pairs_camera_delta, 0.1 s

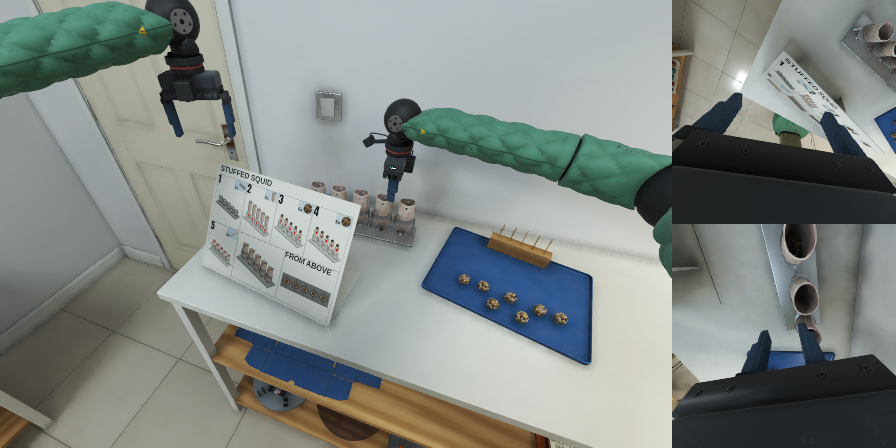R 159 -88 828, 1 77 64, 34 -60 73, 39. L -298 -212 671, 0 77 63, 100 0 0, 110. Base. Camera 636, 0 -77 -63

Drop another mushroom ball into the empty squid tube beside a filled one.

R: position x=+40 y=+27 z=-24 rotation rx=-0.4 ry=+0.1 rz=+0.0 | L: position x=-1 y=+0 z=+1 | base forward=+0 left=+0 turn_left=+0.0
